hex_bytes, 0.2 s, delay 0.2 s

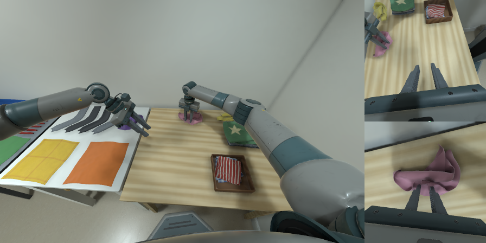R 45 642 617, 0 100 0, 91 0 -40, 28. L -179 480 385, 53 85 -3, -3 -2 -100, 36. Base. Camera 660, 0 73 68, 100 0 0

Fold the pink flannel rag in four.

802801814800800800D96800800800800800800B7D800800800
